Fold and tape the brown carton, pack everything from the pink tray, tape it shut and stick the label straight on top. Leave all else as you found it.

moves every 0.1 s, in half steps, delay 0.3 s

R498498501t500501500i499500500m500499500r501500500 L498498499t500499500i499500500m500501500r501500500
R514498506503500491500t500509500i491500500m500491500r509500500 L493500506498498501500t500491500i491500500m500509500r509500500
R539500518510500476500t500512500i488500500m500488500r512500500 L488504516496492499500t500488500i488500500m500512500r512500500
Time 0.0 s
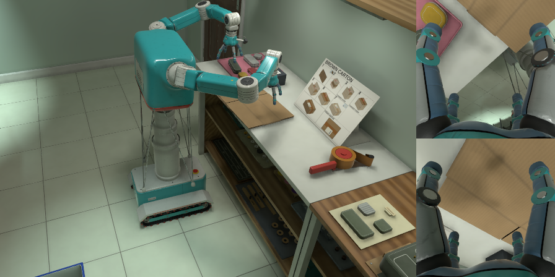C538 R584745659500600500464500593126t500427623i572500623m500572623r428500623e550700595 L536729739500600500535500406126t500573623i573500623m500427623r427500623e497684800

R562500531516498464500t500511500i489500500m500489500r511500500 L482508524491488498500t500489500i489500500m500511500r511500500
R577496541522496454500t500508499i490500499m500490499r510500499 L478512532489484499500t500492500i489500500m500511500r511500500
R582490544524492447500t500506500i489500500m500489500r511500500 L477514534487482500500t500494500i489500500m500511500r511500500
R580482543523488445500t500505500i496500500m500496500r504500500 L477512534487482500500t500495500i491500500m500509500r509500500
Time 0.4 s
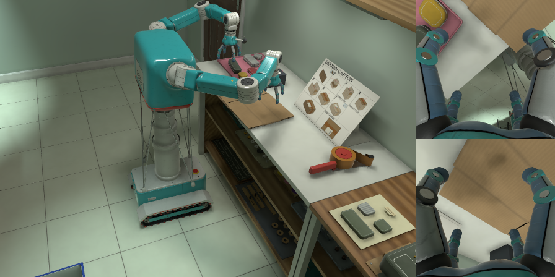C538 R593745663515599506464499593109t500439624i561500624m500561624r439500624e550701596 L534730742500600496540496408109t500561623i561500624m500439624r439500623e494686805

R572472545521484446500t500505500i495500500m500495500r505500500 L475512535489482499500t500495500i496500500m500504500r504500500
R562464546520480448500t500503500i499500500m500499500r501500500 L475514535489484499500t500497500
R550458550518476449500t500506501i482500499m500482499r518500499 L475514535487484500500t500493501i483500499m500517499r517500499
R538458551516472449500t500501500i498500500m500498500r502500500 L477514534487482500500t500500499i499500500m500501500r501500500
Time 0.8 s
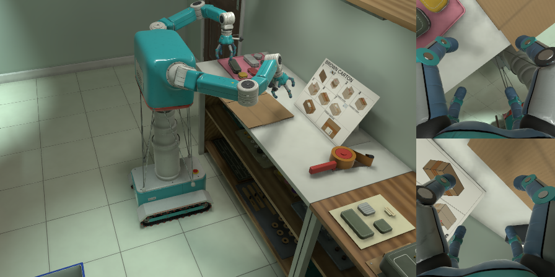C538 R611742673550583525456500590094t500446623i553500623m500553623r447500623e551705596 L529733749502599487552488415092t500554624i551500623m500449623r449500623e486690815

R524456551517468451500t500505500i492500500m500492500r508500500 L477514534489482499500t500495499i493500499m500507499r507500499
R513456550513466454500t500501499i506500500m500506500r494500500 L475512535489484499500t500500499i507500500m500493500r493500500
R500456550512464457500e496510495 L475512535487482500500
R488460552508460458500t500499500 L475514535487482500500
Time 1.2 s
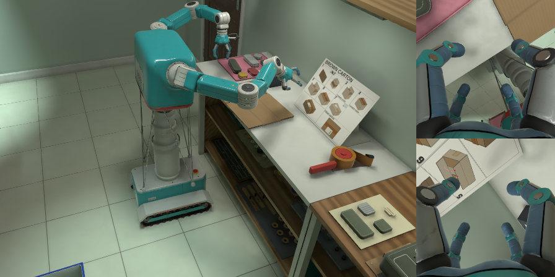C538 R621731686569553550437510577080t500451624i544500623m500544623r455500623e551709596 L524738758505597478563480425080t500549623i544500623m500456623r456500623e476693824

R473466550507458460500 L475514535487484500500
R463476549505456463500 L475514535487484500500
R451482544502454464500 L477514534489482499500
R441488541498452467500 L477514534489482499500
